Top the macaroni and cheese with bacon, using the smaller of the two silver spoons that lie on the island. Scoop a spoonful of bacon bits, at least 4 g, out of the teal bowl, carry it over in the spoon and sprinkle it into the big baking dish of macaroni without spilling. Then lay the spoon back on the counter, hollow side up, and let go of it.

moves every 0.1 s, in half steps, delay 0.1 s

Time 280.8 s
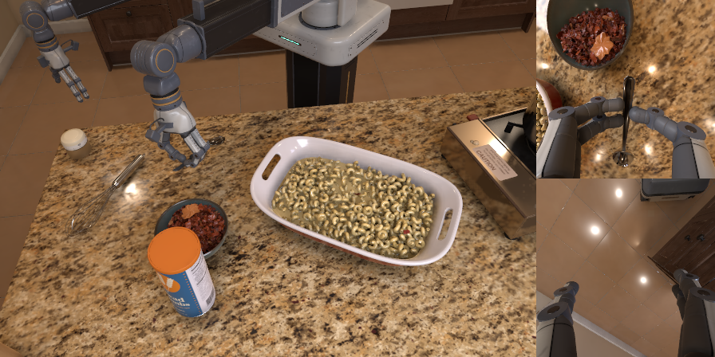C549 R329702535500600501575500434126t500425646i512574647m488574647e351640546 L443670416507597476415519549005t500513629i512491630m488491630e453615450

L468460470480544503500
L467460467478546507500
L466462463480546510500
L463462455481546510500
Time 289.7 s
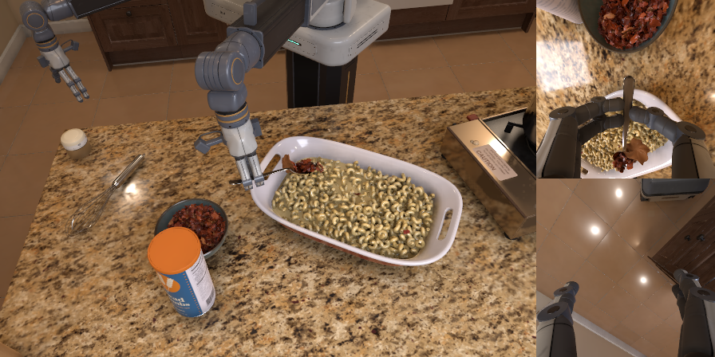C549 R329702535500600501575500434126t500425646i512574647m488574647e351640546 L483663395513598486472517594005t500513630i512491631m488491631e484608427

L520494498470490496500
L511496500466494494500
L509496499464494494500
L506494500461494495500
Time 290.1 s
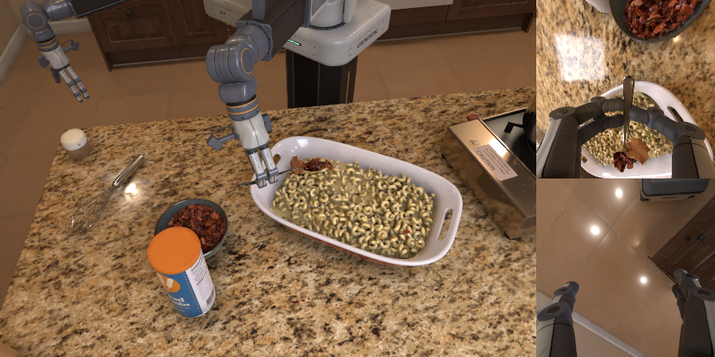C549 R329702535500600501575500434126t500425646i512574647m488574647e351640546 L488663394518592464464540584005t500513630i512491631m488491631e486612440

L508494501461494495500
L508494501464494494500
L509492499464494494500
L511492498463494496500
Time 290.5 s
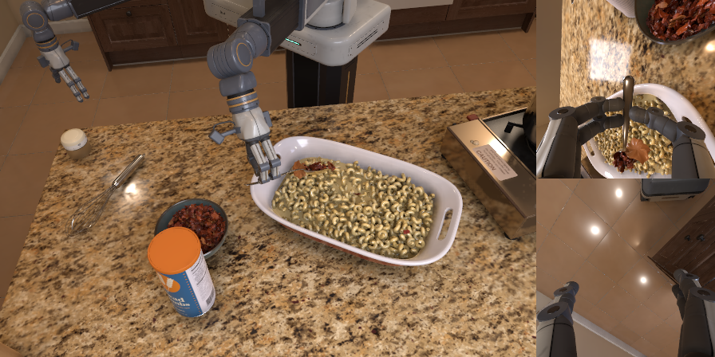C549 R329702535500600501575500434126t500425646i512574647m488574647e351640546 L490662393524578442462563568005t500513630i512490631m488491631e485619452

L513492498463492496500t500495497i500503499m500505498
L513490498463492496500
L513490498463492496500
L513492498463490496500
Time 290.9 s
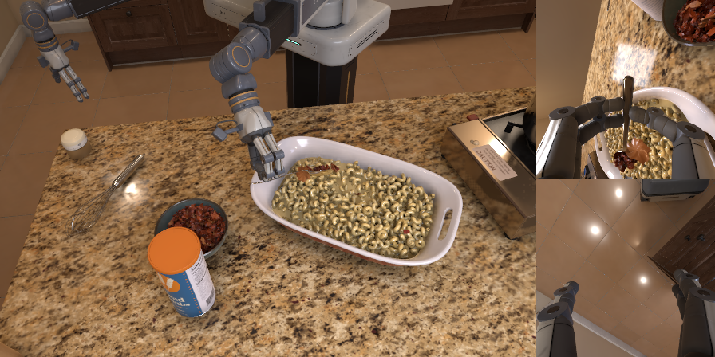C549 R329702535500600501575500434126t500425646i512574647m488574647e351640546 L492660392529561427461578550005t500513630i512491631m488491631e485625459

L511492498463490496500
L511490498463490496500
L513490498465490496500
L513490500465488496500
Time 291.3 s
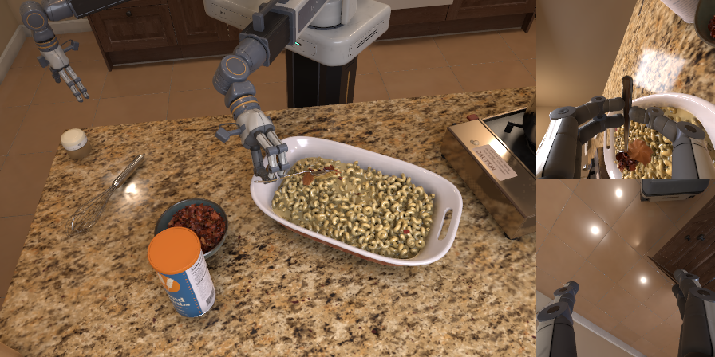C549 R329702535500600501575500434126t500425646i512574647m488574647e351640546 L495658390538536415462590521004t500513630i512491631m488491631e484637465

L513488498464488494500
L513486498464488494500
L513486498466488494500
L513486498466486494500t500496498
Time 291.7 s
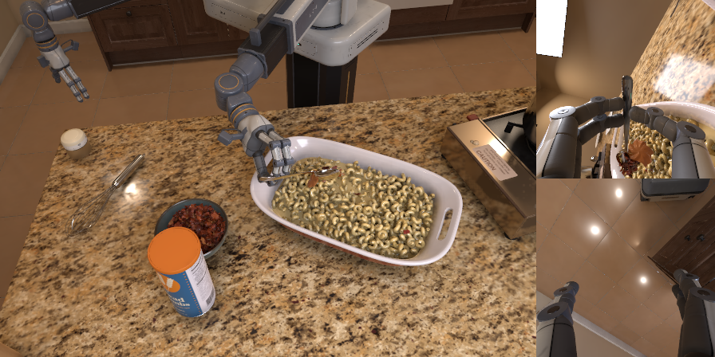C549 R329702535500600501575500434126t500425646i512574647m488574647e351640546 L498655390547512412465593494004t500513630i512490631m488491631e481646465

L513486498466486494500
L513484498466486494500
L513486498466486494500
L511488500468488495500
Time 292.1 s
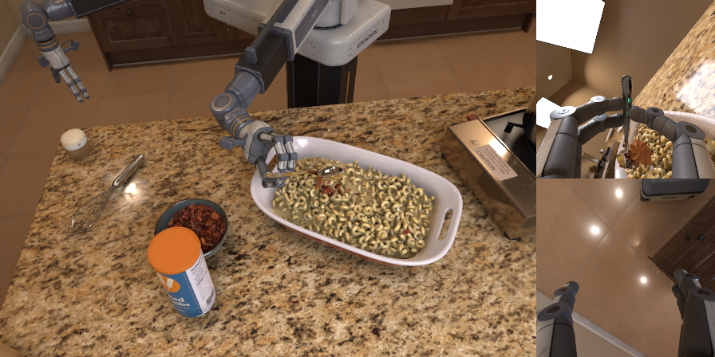C549 R329702535500600501575500434126t500425646i512574647m488574647e351640546 L501652389556489418470590468004t500513630i512490631m488492631e479656460

L509488499474490495500
L509490499482492498500
L508492501488494498500
hold
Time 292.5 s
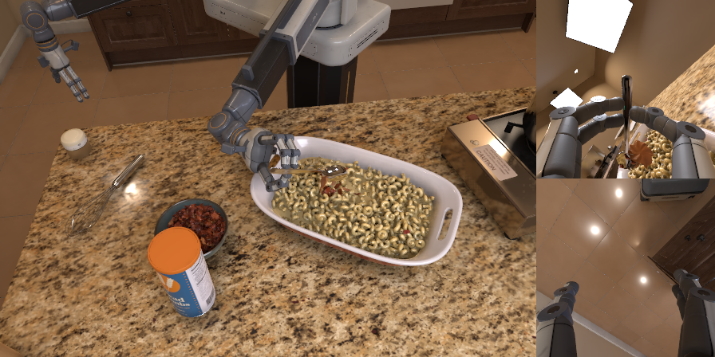C549 R329702535500600501575500434126t500425646i512574647m488574647e351640546 L503650389560473425476583451004t500513630i512490631m488492631e477661456

L502498501498498499500
L502498501
hold
hold
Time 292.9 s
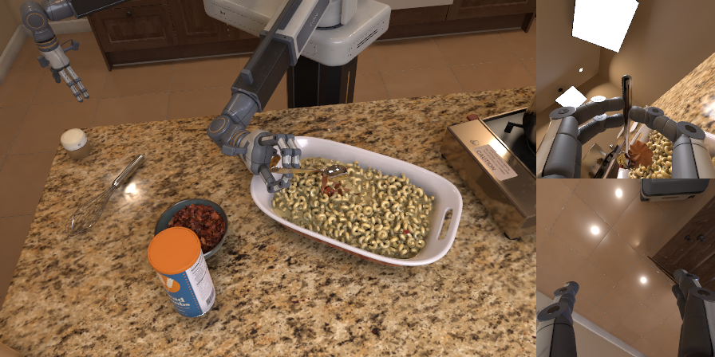C549 R329702535500600501575500434126t500425646i512574647m488574647e351640546 L503650389561472426477583449004t500513630i512490631m488492631e477661455

L501496503
hold
hold
L495500502502504501500
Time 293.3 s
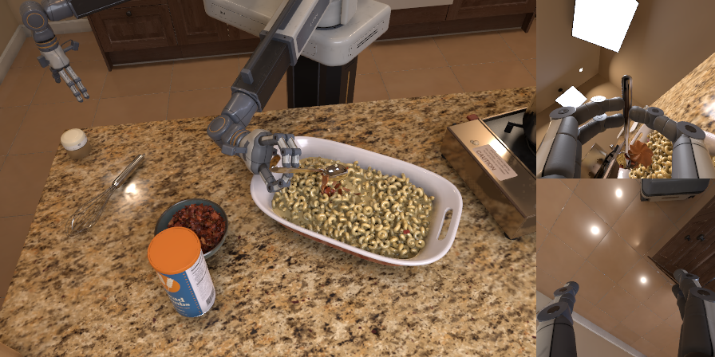C549 R329702535500600501575500434126t500425646i512574647m488574647e351640546 L503650389561472426477583449004t500513630i512490631m488492631e477661455

L487502506504508499500t500496499i500504497m500504498
L477504511510516497500
L468504512515522495500
L461506514517526493500
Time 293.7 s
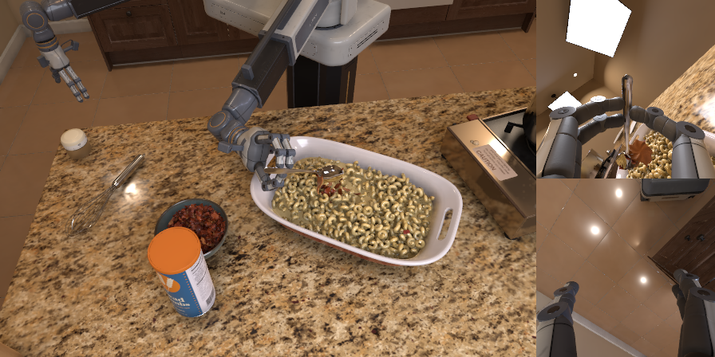C549 R329702535500600501575500434126t500425646i512574647m488574647e351640546 L499651390554475420474586455004t500513631i512491631m488492631e477661459

L457508515517528493500
L456510516518528491500
L457510519518528491500
L457512519518528491500
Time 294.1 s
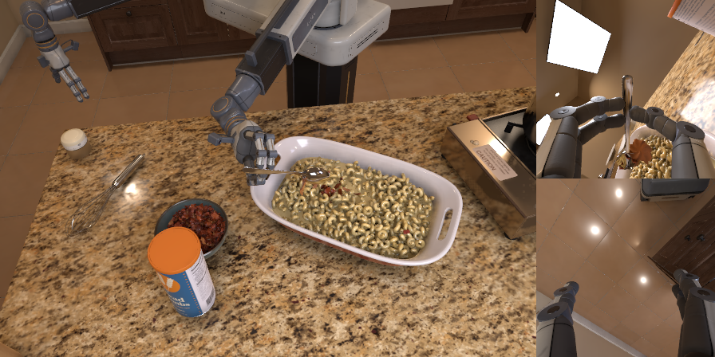C549 R329702535500600501575500434126t500425646i512574647m488574647e351640546 L488654393533485407472592475004t500513631i512491631m488492631e480657470

L458516517517528489500
L460524518517528489500
L462532518517528489500
L464538517517526489500
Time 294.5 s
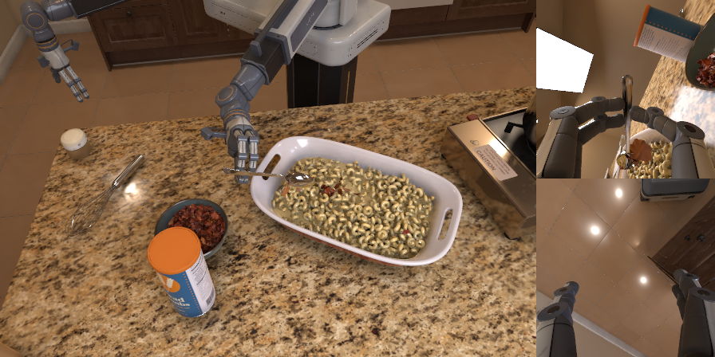C549 R329702535500600501575500434126t500425646i512574647m488574647e351640546 L478660396513495401476597492004t500513631i512491631m488492631e483657477

L469538517515522488500
L478530514512518491500
L487520508506512494500
L494508504503506497500
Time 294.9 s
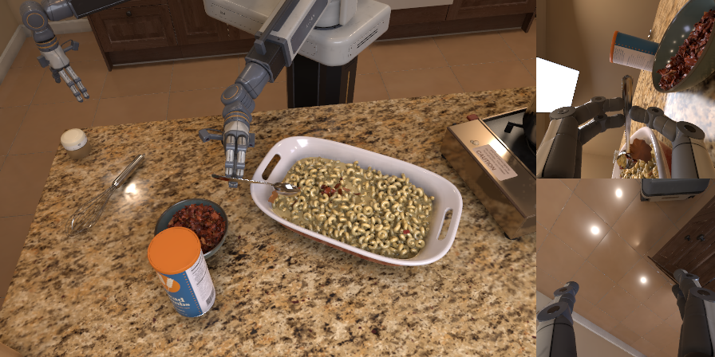C549 R329702535500600501575500434126t500425646i512574647m488574647e351640546 L472667399500503400482598503004t500513631i512491631m488492631e485658480

hold
hold
L502498501
hold
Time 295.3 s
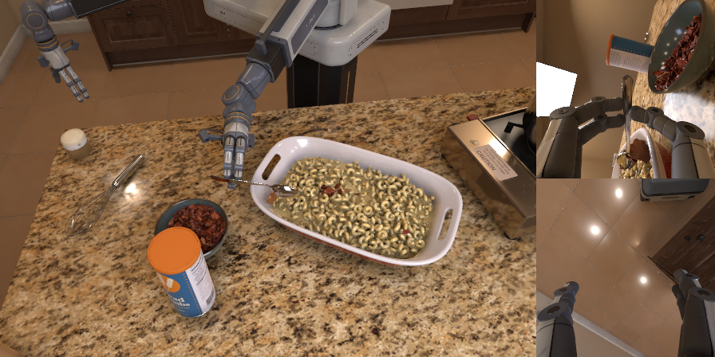C549 R329702535500600501575500434126t500425646i512574647m488574647e351640546 L472667399499504400482598504004t500513631i512491631m488492631e485658480

hold
hold
hold
hold
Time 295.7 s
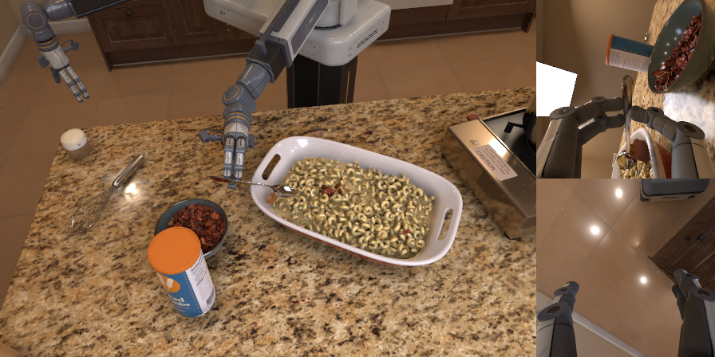C549 R329702535500600501575500434126t500425646i512574647m488574647e351640546 L472667399499504400482598504004t500513631i512491631m488492631e485659480

Lt500495497m500502499
hold
hold
hold
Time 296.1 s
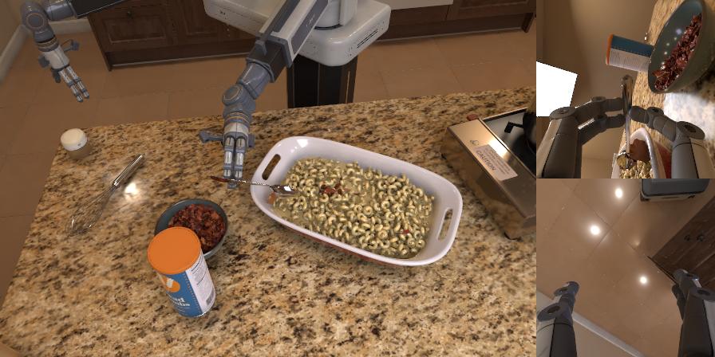C549 R329702535500600501575500434126t500425646i512574647m488574647e351640546 L472667399499503400482598504004t500513631i512491631m488492631e485659480

hold
hold
L496500501500502500500
L489502500498504499500
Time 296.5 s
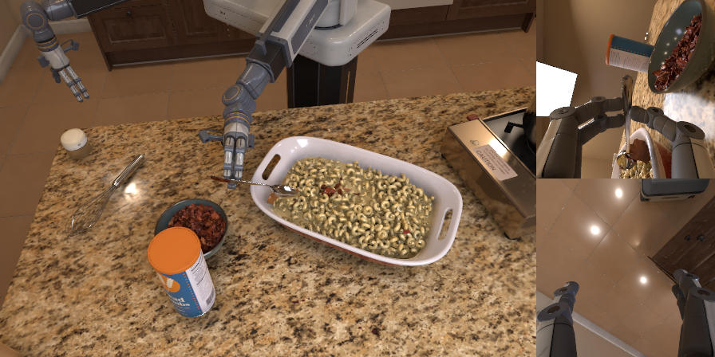C549 R329702535500600501575500434126t500425646i512574647m488574647e351640546 L471668398498504400482598504004t500513631i512491631m488492631e485659480

L484506503500504500500
L483506505499502502500
L481506506501500504500
L481506506
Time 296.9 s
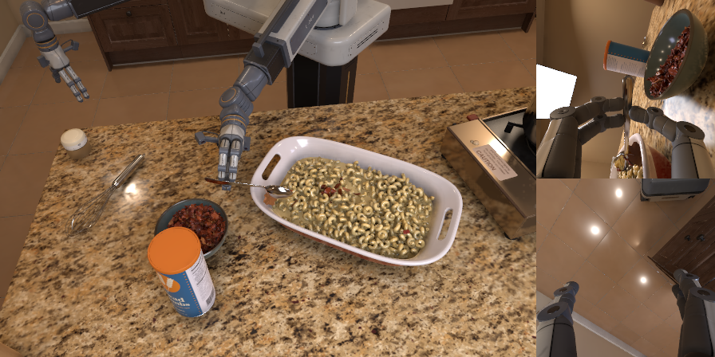C549 R329702535500600501575500434126t500425646i512574647m488574647e351640546 L467669399497503400481598504004t500513630i512491631m488492631e483660480

L481504506501500503500
L483500505501502504500
L486494504
L488492504
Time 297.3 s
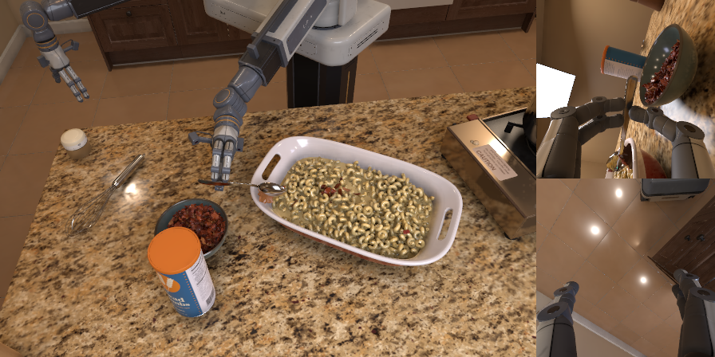C549 R329702535500600501575500434126t500425646i512574647m488574647e351640546 L464670400496504400479598504004t500513631i512492630m488491631e480661480

L489490502501500504500
L490486503
L495484502501500504500
L497484503
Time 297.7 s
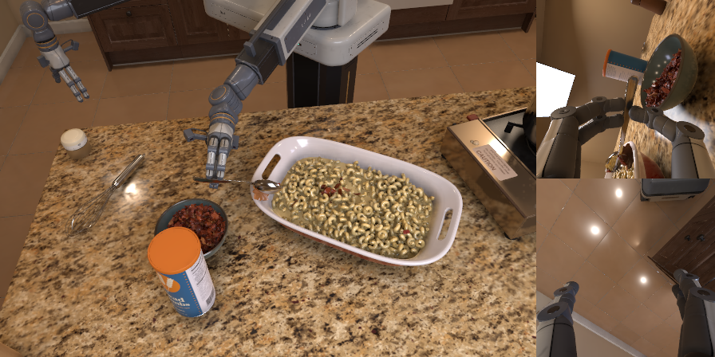C549 R329702535500600501575500434126t500425646i512574647m488574647e351640546 L462668400496504400476597505004t500513631i512492630m488491631e478659481

L495482502
L493482502501500504500
L493484502
L495486502501500504500
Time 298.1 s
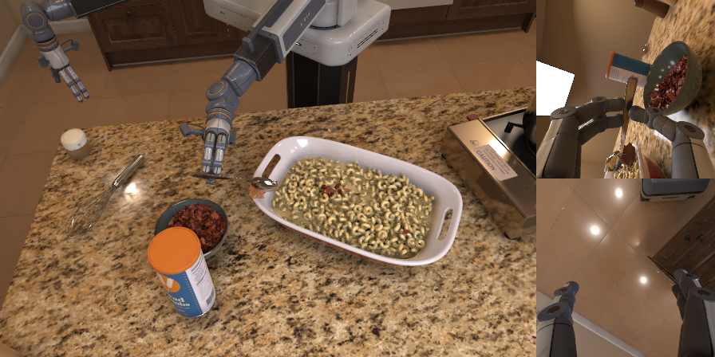C549 R329702535500600501575500434126t500425646i512574647m488574647e351640546 L460665400496504400474596505004t500513631i512492630m488491631e477656481

L495488502
L493488502499502502500i500501499
L495490502499502502500
hold
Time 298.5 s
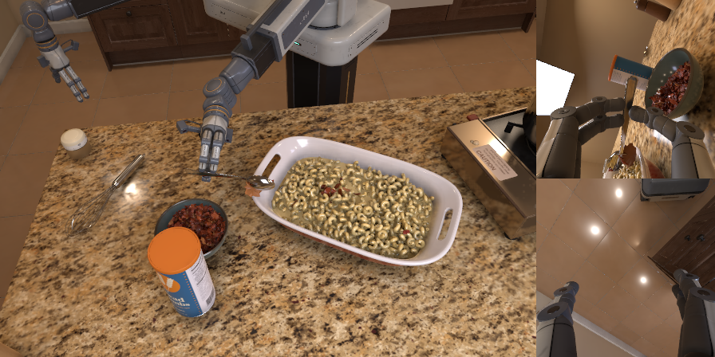C549 R329702535500600501575500434126t500425646i512574647m488574647e351640546 L459663401496505400473596506004t500513631i512492630m488491631e476655481

hold
hold
hold
hold
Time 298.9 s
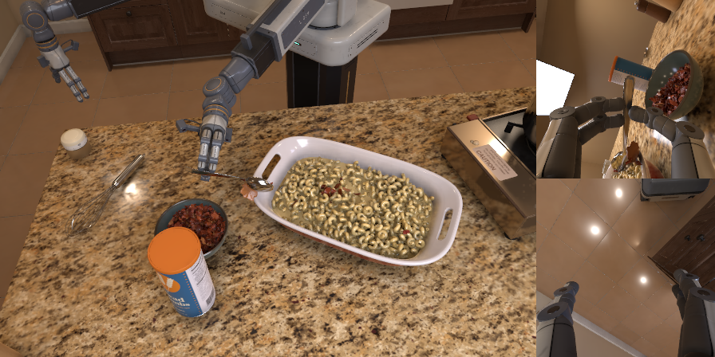C549 R329702535500600501575500434126t500425646i512574647m488574647e351640546 L459663401495504400472596506004t500513631i512491630m488492631e476655481

hold
hold
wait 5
Lt500495496m500502500
hold
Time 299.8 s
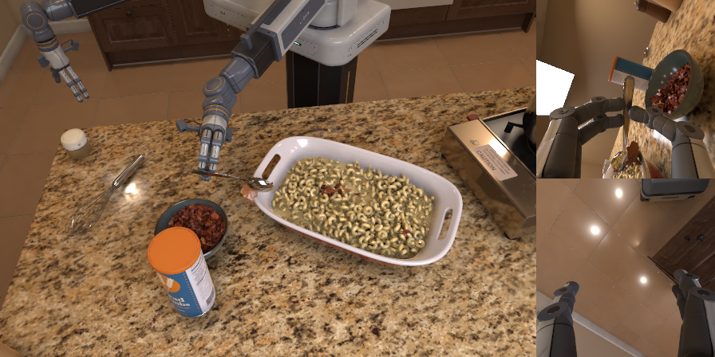C549 R329702535500600501575500434126t500425646i512574647m488574647e351640546 L459663401495504400472596506004t500513631i512491630m488492631e476655481

hold
hold
hold
hold
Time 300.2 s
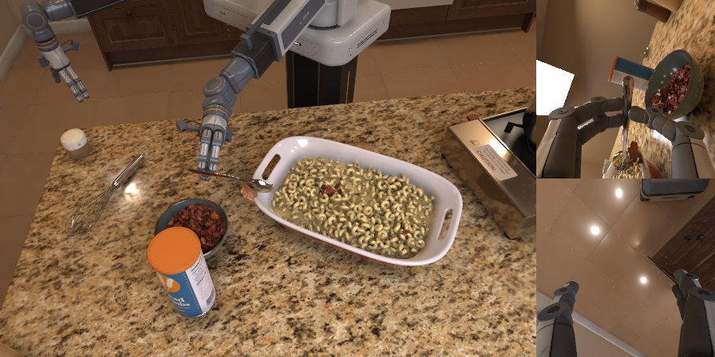C549 R329702535500600501575500434126t500425646i512574647m488574647e351640546 L459663401495504400472596506004t500512630i512490631m488491631e476655481

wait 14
Lt500496497i500503498m500503498
hold
hold
hold
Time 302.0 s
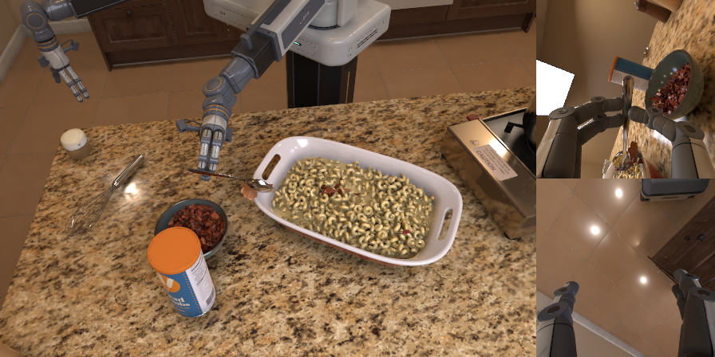C549 R329702535500600501575500434126t500425646i512574647m488574647e351640546 L459663401495504400472596506004t500512630i512490631m488491631e476655481

hold
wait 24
L506500502
L508500501
L509502499
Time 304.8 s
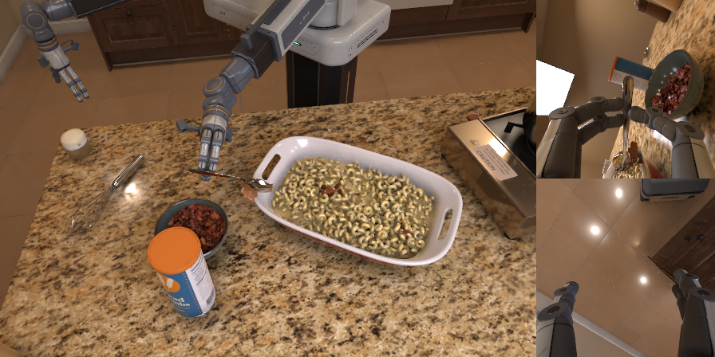C549 R329702535500600501575500434126t500425646i512574647m488574647e351640546 L459663401495504400472596506004t500512630i512490631m488491631e477655481

L511502500
L513504498
L515504499
L515506499
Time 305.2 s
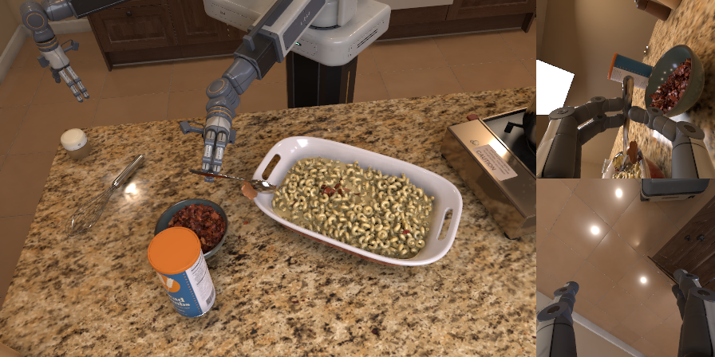C549 R329702535500600501575500434126t500425646i512574647m488574647e351640546 L461664400495504400472596505004t500512630i512490631m488491631e478656481

L515506499
L518504498
L518502498
L520502498
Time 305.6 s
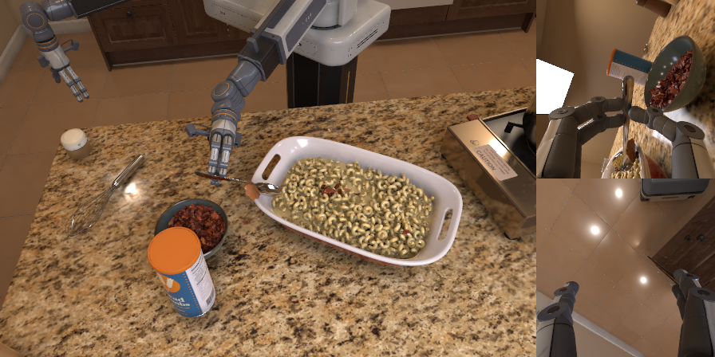C549 R329702535500600501575500434126t500425646i512574647m488574647e351640546 L464666400495504400472596505004t500512630i512490631m488491631e480657481

L520500498500498500500
L520498498
L518498498
L516498497
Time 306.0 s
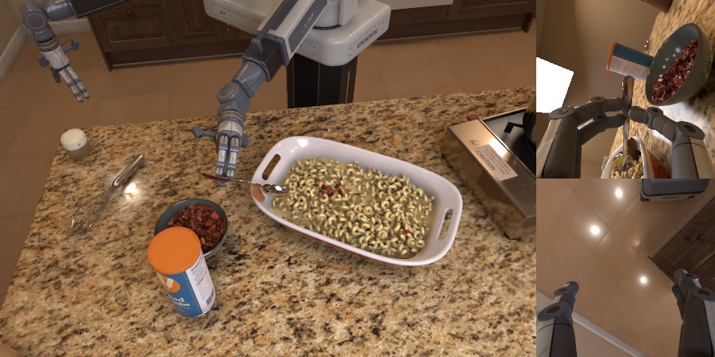C549 R329702535500600501575500434126t500425646i512574647m488574647e351640546 L468667399496504400472596505004t500512630i512490631m488491631e483657480

L511498498
L506498500
hold
hold
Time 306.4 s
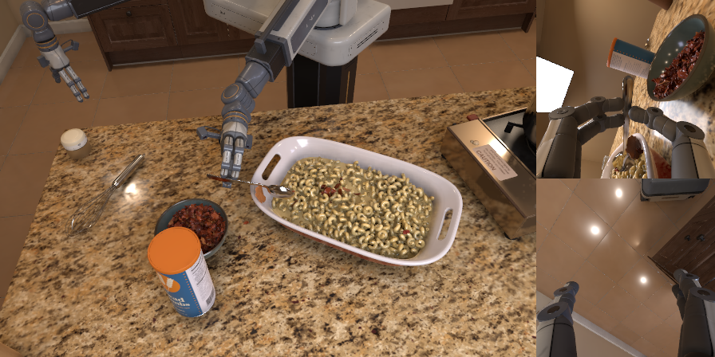C549 R329702535500600501575500434126t500425646i512574647m488574647e351640546 L470667398496504400472596505004t500512630i512490631m488491631e485658480

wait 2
L504496501
L506492500
L509486499499498502500
L516478497501494503500
L524470493501492503500
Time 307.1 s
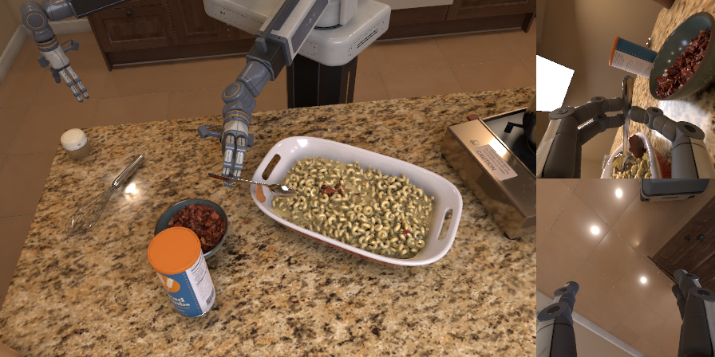C549 R329702535500600501575500434126t500425646i512574647m488574647e351640546 L472665398498505400471596505004t500512630i512490631m488491631e486656480

L526468492501490504500
L529470491500486506500
L529472491500484506500
L528474493501486504500
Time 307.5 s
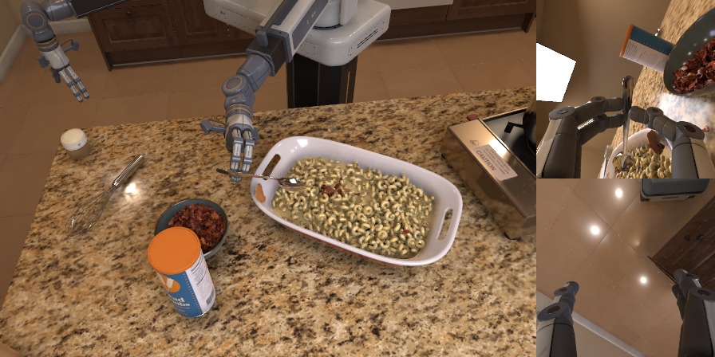C549 R329702535500600501575500434126t500425646i512574647m488574647e351640546 L478659396507505400467594503004t500512630i512490631m488491631e486651478

L523478495499488504500
L516486497499492502500
L509492499
L504494499
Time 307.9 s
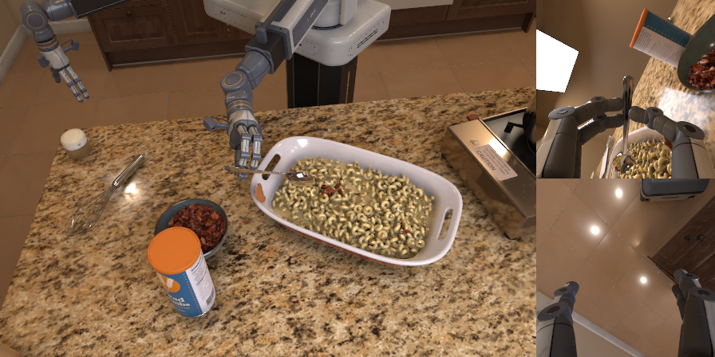C549 R329702535500600501575500434126t500425646i512574647m488574647e351640546 L481656395513506401466594501004t500512630i512490631m488491631e486649477

hold
hold
L497492503507502505500
L492486504514506509500
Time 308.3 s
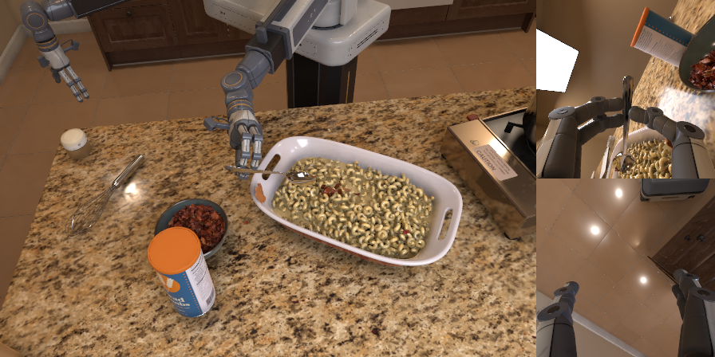C549 R329702535500600501575500434126t500425646i512574647m488574647e351640546 L481656395512508401464593503004t500512630i512490631m488491631e486647477

L486480504523512512500
L482474502532518518500
L480470502536520519500
L480470503536522519500
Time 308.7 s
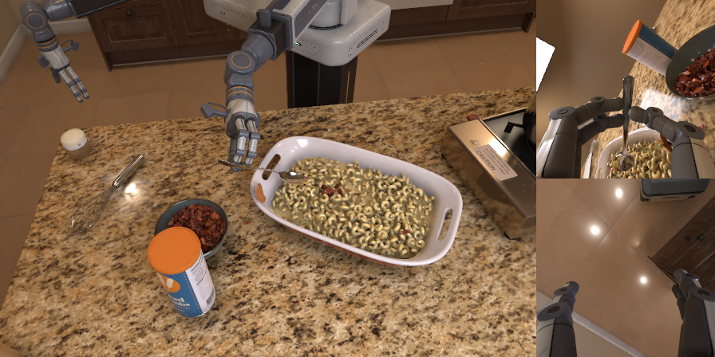C549 R329702535500600501575500434126t500425646i512574647m488574647e351640546 L477652395499529404455586526004t500512630i512490631m488491631e489634476

L480472503533524520500
L480474503533526520500
L480476502534528518500
L480476502534528518500
